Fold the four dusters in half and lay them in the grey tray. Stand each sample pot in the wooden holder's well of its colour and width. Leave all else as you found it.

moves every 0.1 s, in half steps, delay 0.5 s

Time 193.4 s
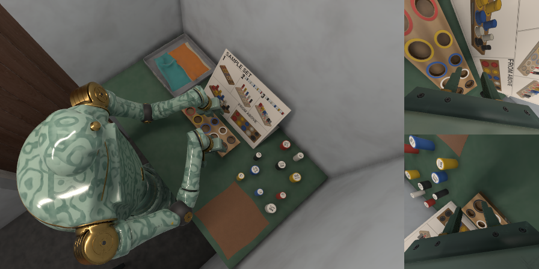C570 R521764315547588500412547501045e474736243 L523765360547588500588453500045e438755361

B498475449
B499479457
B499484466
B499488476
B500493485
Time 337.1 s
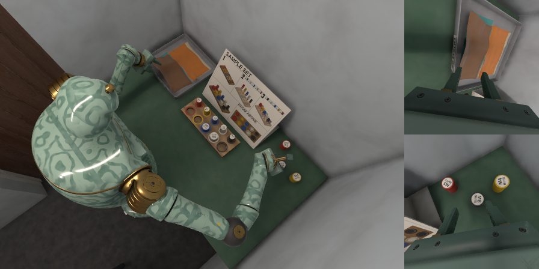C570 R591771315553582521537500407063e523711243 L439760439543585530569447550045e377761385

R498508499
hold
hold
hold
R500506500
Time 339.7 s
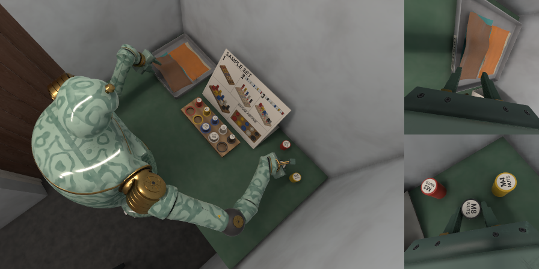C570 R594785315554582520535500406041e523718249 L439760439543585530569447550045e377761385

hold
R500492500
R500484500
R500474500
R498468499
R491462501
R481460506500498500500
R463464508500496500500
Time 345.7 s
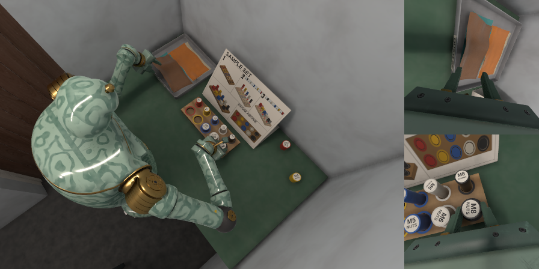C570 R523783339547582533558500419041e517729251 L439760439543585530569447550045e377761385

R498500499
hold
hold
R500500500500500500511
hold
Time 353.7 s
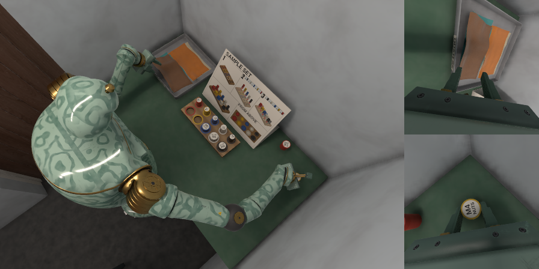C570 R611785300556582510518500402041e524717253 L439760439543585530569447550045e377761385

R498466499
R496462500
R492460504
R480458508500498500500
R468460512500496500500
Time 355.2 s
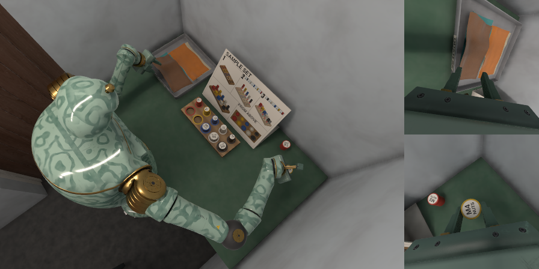C570 R590766307556581515526500403041e522709238 L439760439543585530569447550045e377761385

R434500522499494502500
R434498522500492500500
R434498522500492500500
R434500522500494500500e501502503
R435500525500494500500
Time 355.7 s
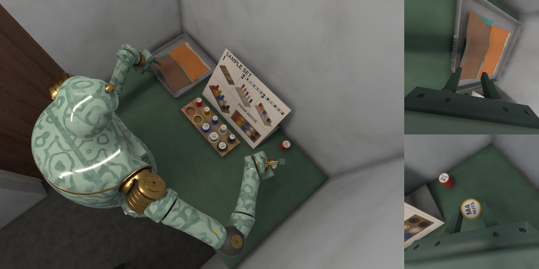C570 R574766312555582518531500405041e520708234 L439760439543585530569447550045e377761385

R436498527500492500500
R438500528499492502500
R440500529499494502500
R444500530500494500500
R445500533500494500500
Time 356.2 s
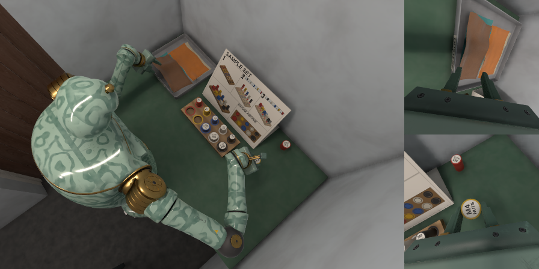C570 R555766319554582522538500407041e520709234 L439760439543585530569447550045e377761385

R446500535502494501500
R450500537500492500500
R451500539500492500500
R452500544500494500500
R451500546500494500500
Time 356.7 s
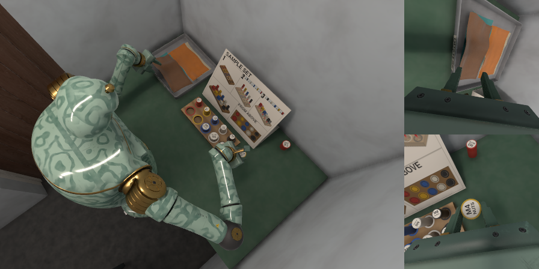C570 R541766326552582525543500410041e520715240 L439760439543585530569447550045e377761385

R452498548500492500500
R453498551500492500500
R453500553500494500500
R453502553502494501500
R454502553502494501500
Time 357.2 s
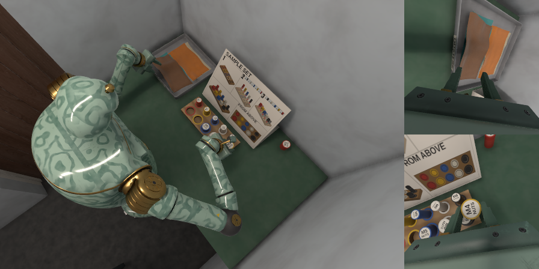C570 R527766337550582528548500412041e521723252 L439760439543585530569447550045e377761385

R456500554500492500500
R456500554500492500500
R454500553500492500500
R455502552500494500500
R458502550502494501500
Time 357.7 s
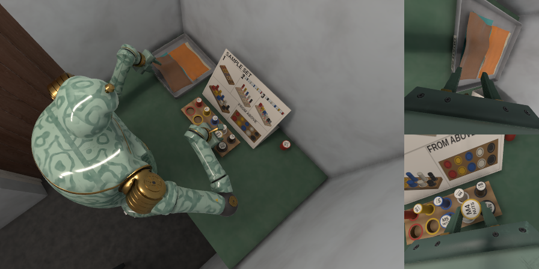C570 R514766352548582532554500416041e519730268 L439760439543585530569447550045e377761385

R461502547502494501500
R463500542500494500500
R464502538500494500500
R465504536502494501500
R468508533502494501500
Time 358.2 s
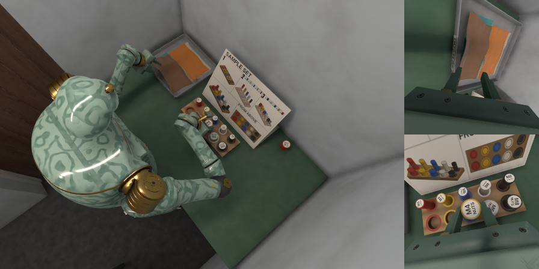C570 R503767365546582534559500419041e514735284 L439760439543585530569447550045e377761385

R476514525
R483520517500498500500
R491522507500498500500
R496520500
R498518499
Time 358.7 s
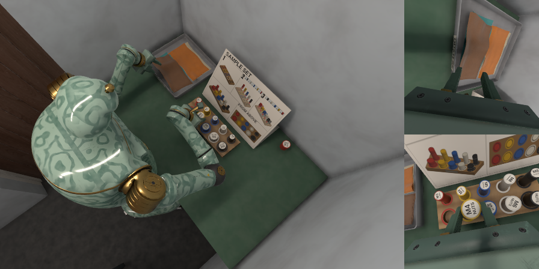C570 R493769376544582537563501423041e509737295 L439760439543585530569447550045e377761385

R500516500
R500514500
R501510498
R499510497
R498508499
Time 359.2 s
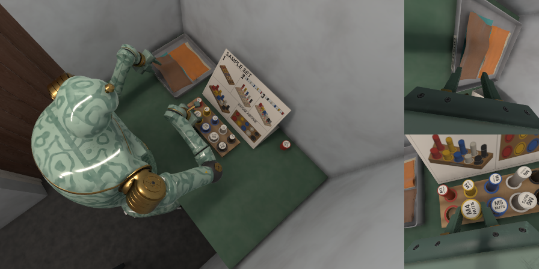C570 R492774378544582537564500423041e507738296 L439760439543585530569447550045e377761385

R500506500
R500504500
hold
hold
hold
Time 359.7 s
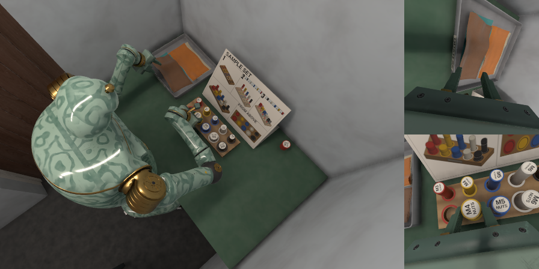C570 R492777378544582537564500423041e506739296 L439760439543585530569447550045e377761385

R499500497
R499502497
R499504497
R501506498
R501508498
R500508500
R498506499
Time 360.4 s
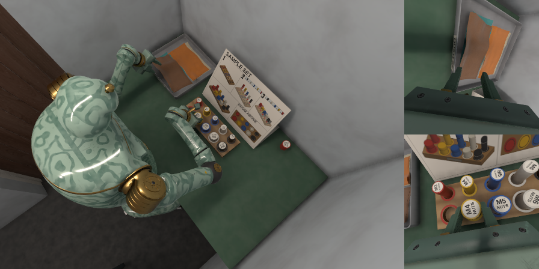C570 R492778378544582537564501423041e506739296 L439760439543585530569447550045e377761385

R498506499
R500506500
R500508500
R500508500
R498506499
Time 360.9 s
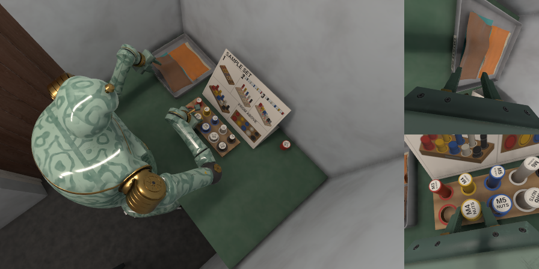C570 R492780378544582537564500423041e506739295 L439760439543585530569447550045e377761385

R499506497
R501506498
R500498500
hold
hold
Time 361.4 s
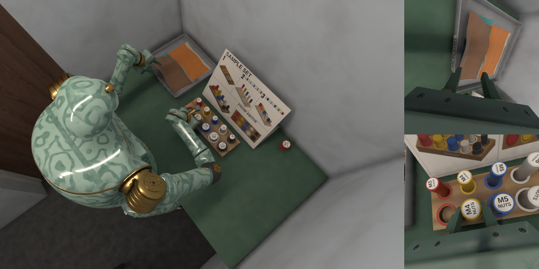C570 R492782378544582537564500423041e506740295 L439760439543585530569447550045e377761385

hold
hold
hold
R500500500500500500510
hold
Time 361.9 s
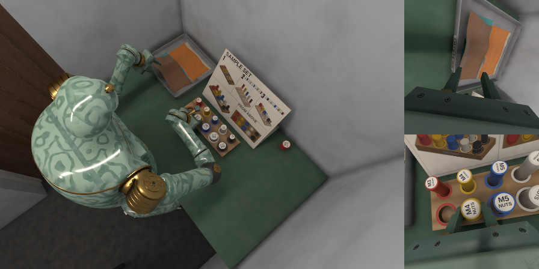C570 R492783378544582537564500423041e506740295 L439760439543585530569447550045e377761385

hold
hold
R499494497
R499486497
R500480500
R502476501
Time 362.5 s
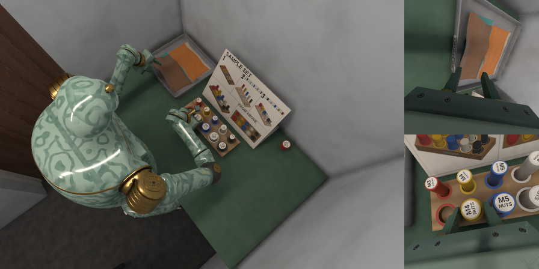C570 R492783378544582537564500423051e506740295 L439760439543585530569447550045e377761385

R500470500
R501466498
R505464493
R511468487
R524476475
R533482463
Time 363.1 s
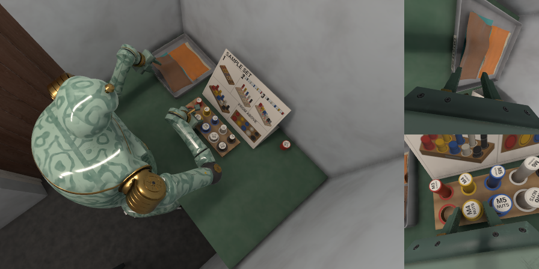C570 R492777378544582537564500423051e506739295 L439760439543585530569447550045e377761385

R538488456
R538494455500500500503
R540496451
R541496447
R542496445
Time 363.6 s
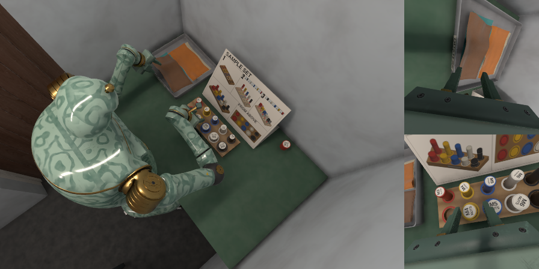C570 R495770374544582537564501423051e511737291 L439760439543585530569447550045e377761385

R542498445
R543498443498500499500
R543498443
R544498444
R544498446500500500503
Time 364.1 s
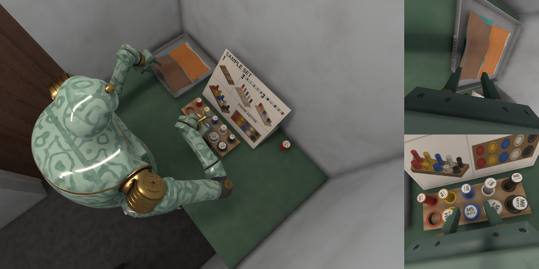C570 R507769359544582538564501423054e518732274 L439760439543585530569447550045e376761385

R545498448
R546498451
R547498454
R547498455
R547498460
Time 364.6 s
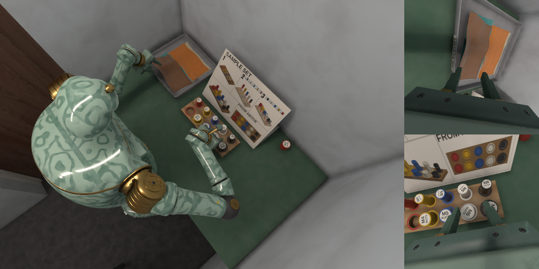C570 R518768346544582537564500423054e521724256 L439760439543585530569447550045e376761385

R549498465
R552500470
R553500473
R557498474
R561498474
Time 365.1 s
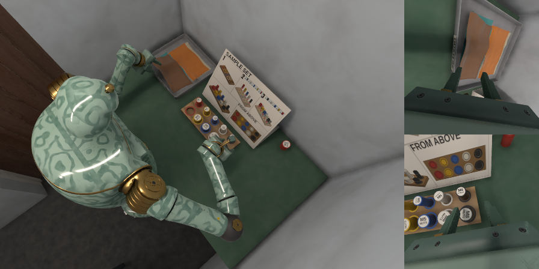C570 R531768333544582537564500423057e521714241 L439760439543585530569447550045e377761385

R565498475
R566498478
R567498480
R569500481
R568500485500498500500
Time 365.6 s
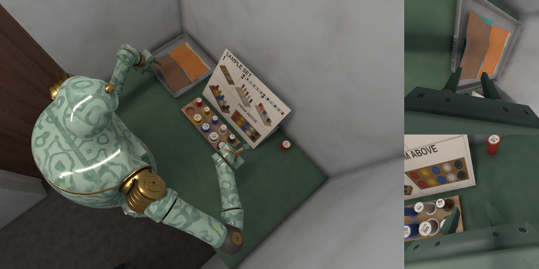C570 R545768326544582537564500423057e520707233 L439760439543585530569447550045e377761385

R568498489
R565498492
R563498496
R561500502
R558500511500500500503
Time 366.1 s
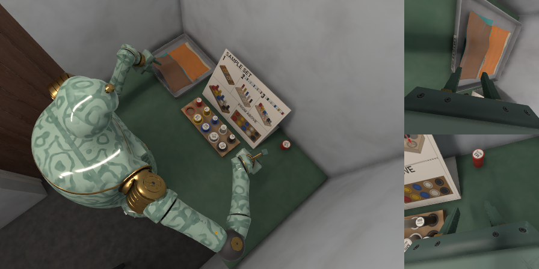C570 R564768320544582537564500424057e520705232 L439760439543585530569447550045e377761385

R554500522
R549502533
R545504545
R543506550499502497503
R539506549
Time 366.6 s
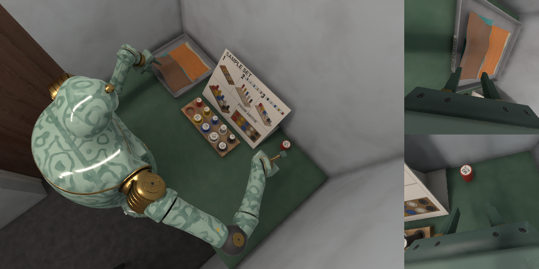C570 R581768320543582538565500424057e522706238 L439760439543585530569447550045e377761385

R537508544500500500500
R535508539
R535508537
R530510528
R522512521
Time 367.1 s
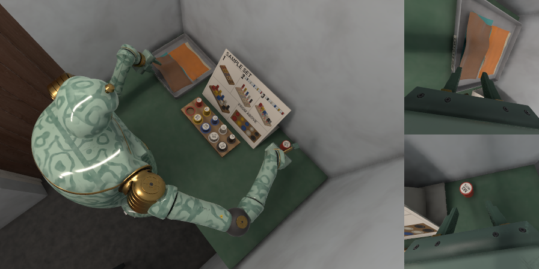C570 R595770332544582537565500424063e527711254 L439760439543585530569447550045e377761385

R513514511
R505514504
R500516500
R498516499
R498510499
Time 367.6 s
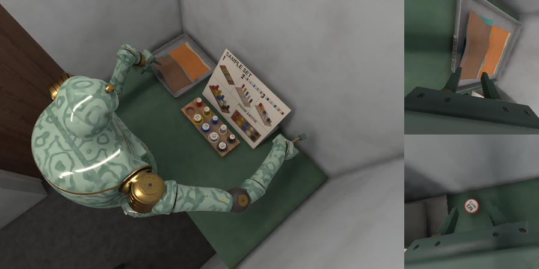C570 R603772340543582537565500424063e528714270 L439760439543585530569447550045e377761385

hold
hold
hold
R500508500500500500497
R500518500500500500496
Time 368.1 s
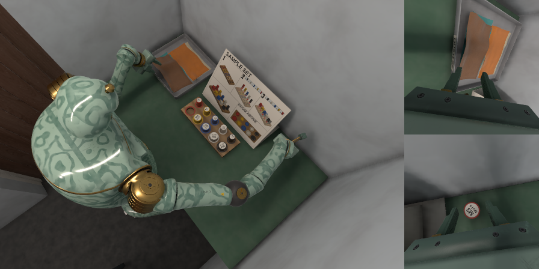C570 R604776341543582537565500424063e527715273 L439760439543585530569447550045e377761385

R497524501
R497526501501500498496
R497526501
R498522499
R497512501
hold
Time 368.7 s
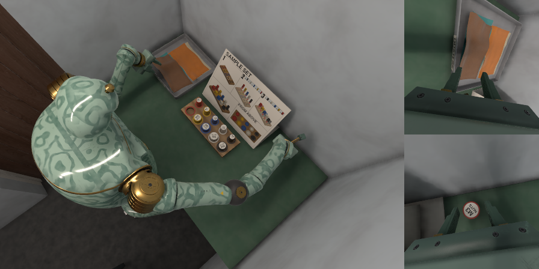C570 R604780341543582537565500424059e526717275 L439760439543585530569447550045e377761385

hold
R500498500500500500496
hold
R500498500500500500496
hold
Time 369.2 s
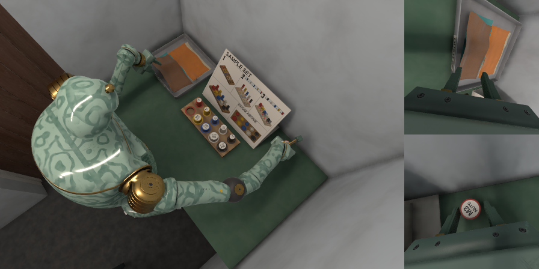C570 R603785341544582537565500424055e525719277 L439760439543585530569447550045e377761385

R498498499500500500496
hold
R501500498500500500496
hold
R500500500500500500496
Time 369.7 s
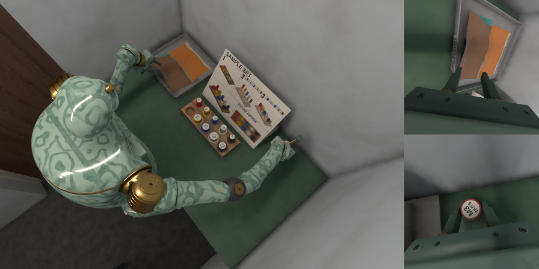C570 R603785342544582537565500424047e525719277 L439760439543585530569447550045e377761385

hold
hold
hold
R500494500
R500488500
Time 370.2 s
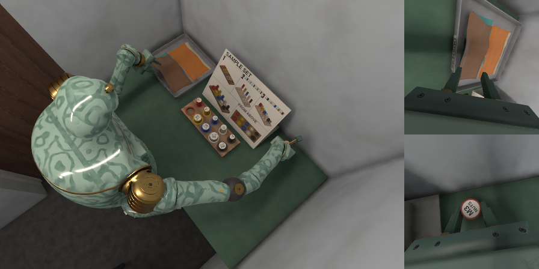C570 R603784341544582537565500424041e525719277 L439760439543585530569447550045e377761385

R500480500
R498476499
R498472499
R499468497
R497464497
R495460496
R490460492e507478469
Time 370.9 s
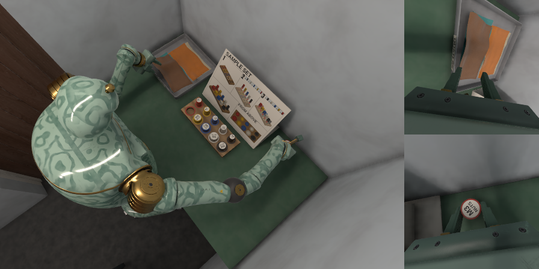C570 R603782341544582537565500424041e526717275 L439760439543585530569447550045e377761385

R484462486
R473468475
R463474467
R458484459
R456492452
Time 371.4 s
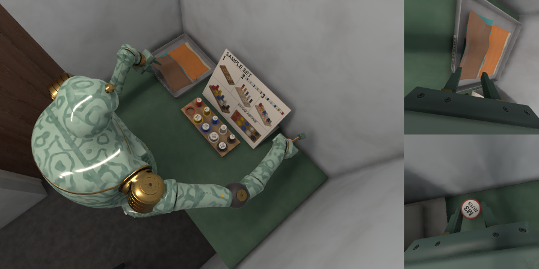C570 R603773341544582537565500424041e528713269 L439760439543585530569447550045e377761385

R453496448
R451498448
R450498458
R446498467
R442500478
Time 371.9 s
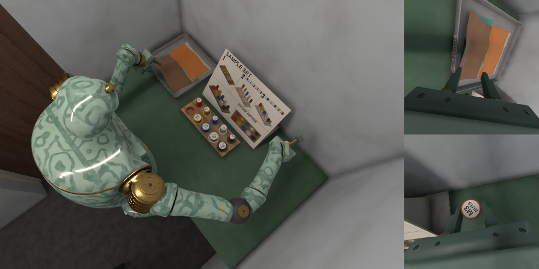C570 R594766332544582537565499424041e527709252 L439760439543585530569447550045e377761385

R440500490
R437500498
R434500501
R432500505
R431500506
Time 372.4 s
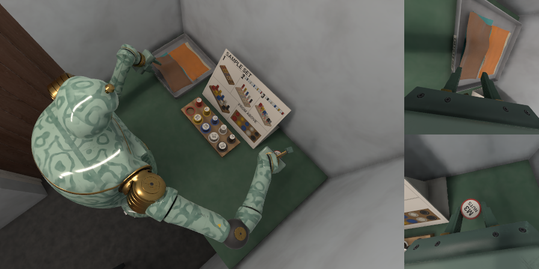C570 R581765321544582537565500424041e522705237 L439760439543585530569447550045e377761385

R430500510500498500500
R429500512
R431500515
R434498518
R435500519
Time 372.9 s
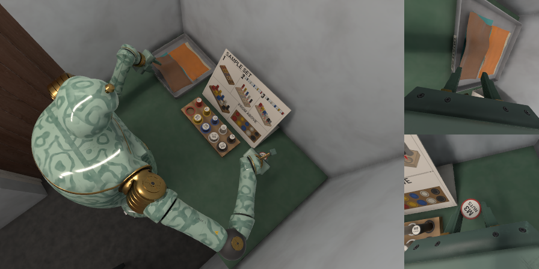C570 R564766321544582537565500424041e520704232 L439760439543585530569447550045e377761385

R439500520
R445500520
R449500523
R450500526
R451498529
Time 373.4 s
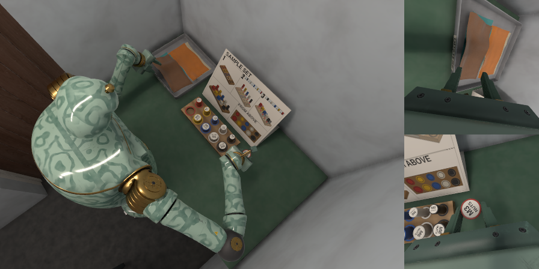C570 R545766325544582538566500424041e519707233 L439760439543585530569447550045e377761385

R451500533
R454500538e509528550
R454500543
R455498547
R456500550
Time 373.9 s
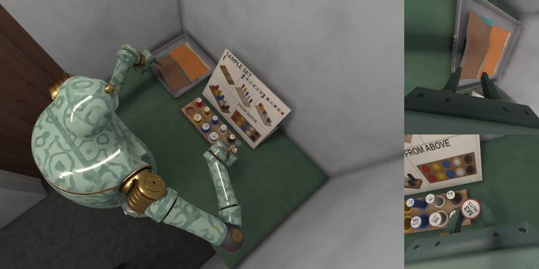C570 R531766331544582538566500425041e521713240 L439760439543585530569447550045e377761385

R455500552
R457500552
R458500555
R457500557
R457500557500498500500
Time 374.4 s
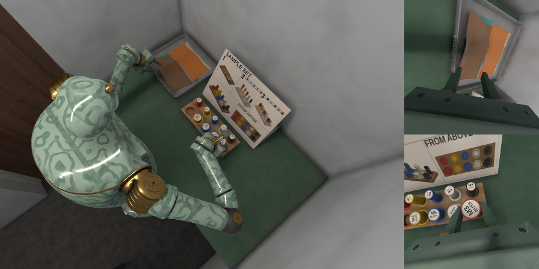C570 R519766342544582538566500425041e522722255 L439760439543585530569447550045e377761385

R457500557
R457500557
R459500557
R459500557
R460500556
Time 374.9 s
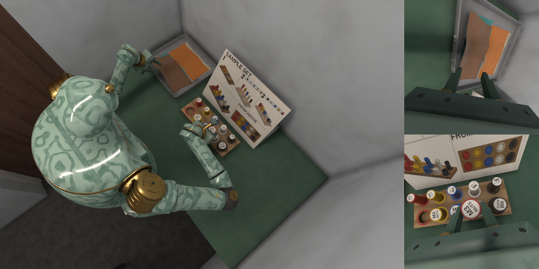C570 R506766358543582537566499425041e519730275 L439760439543585530569447550045e377761385

R461502554
R462502550
R464500544
R468500539
R470502534
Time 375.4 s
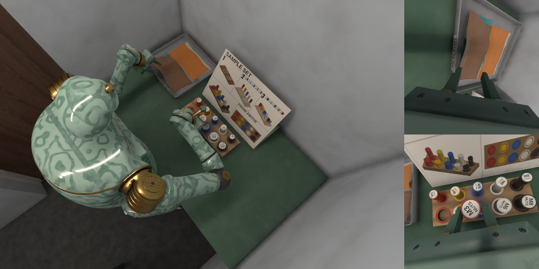C570 R495766373543582537566499425041e512734293 L439760439543585530569447550045e377761385

R471506532
R474512531
R479516522
R487518512
R493520506
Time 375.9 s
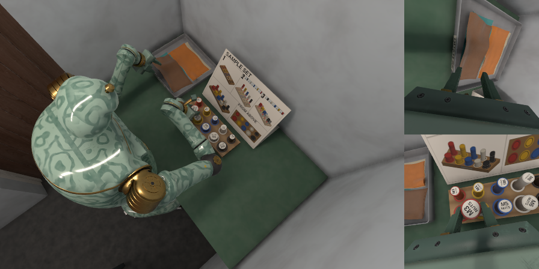C570 R487767384543582537566499425041e504735306 L439760439543585530569447550045e377761385

R497520501
R498518499
R501516498
R501512498
R499510497
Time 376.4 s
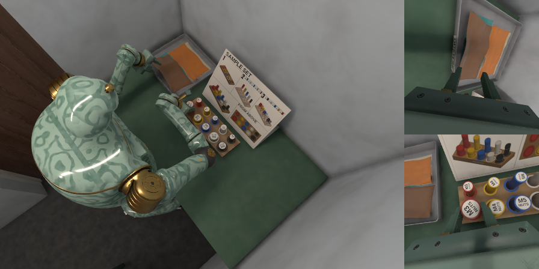C570 R481772391543582538566499425041e500736311 L439760439543585530569447550045e377761385

R498510499
R500508500
R500506500
R501504498
R499502497
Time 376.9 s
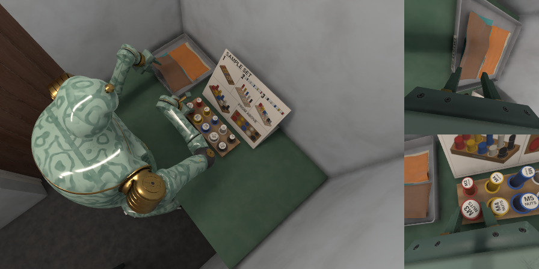C570 R481775390543582538566500425041e500736310 L439760439543585530569447550045e377761385

R498500499
hold
hold
hold
R500500500
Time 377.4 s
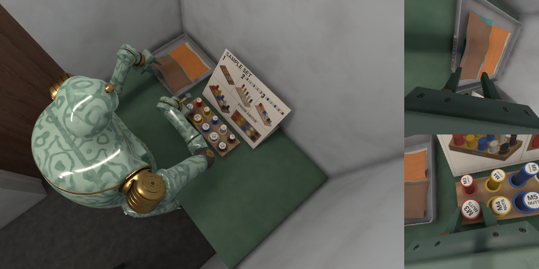C570 R481778390543582538566500425041e499737310 L439760439543585530569447550045e377761385

R498502499
R498506499
R498508499
R500508500
R500508500
R500508500
R498508499
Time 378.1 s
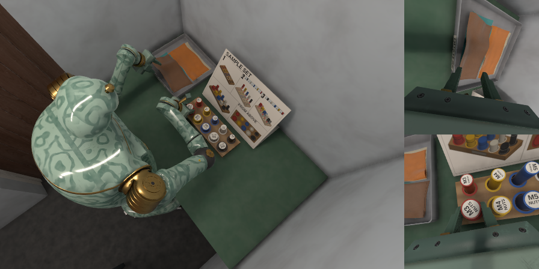C570 R481778390543582538566500425041e499737310 L439760439543585530569447550045e377761385

R498508499
R501506498
R501506498
R500508500
R498508499
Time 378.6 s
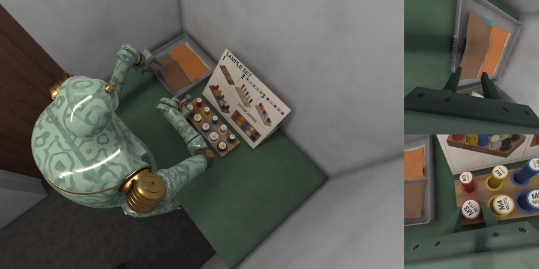C570 R481781391543582538566499425041e499737310 L439760439543585530569447550045e377761385

R498508499
R500498500
hold
R500500500
hold
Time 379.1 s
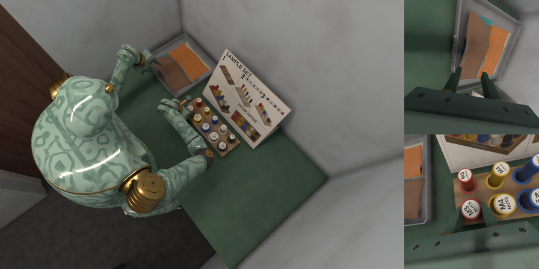C570 R481783391544582538566500425041e499738309 L439760439543585530569447550045e377761385

hold
hold
R499500497500500500511
hold
hold
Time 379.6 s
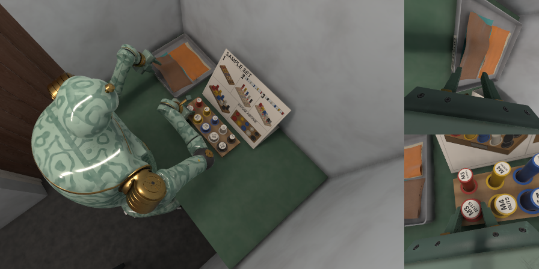C570 R481783391543582538566500425041e499738309 L439760439543585530569447550045e377761385

R500498500
hold
hold
R500492500
R500482500
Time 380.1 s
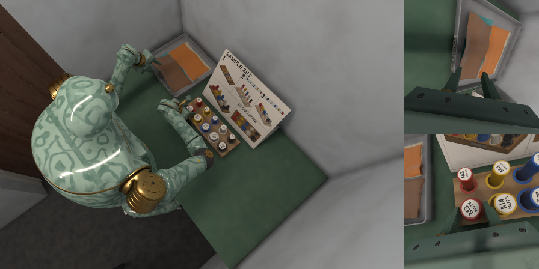C570 R481783390543582538566500425052e499738309 L439760439543585530569447550045e377761385

R500474500
R500468500
R500460500
R501454496500502500500
R510450480500504500500
R520452465500508500503
R526462452500510500500
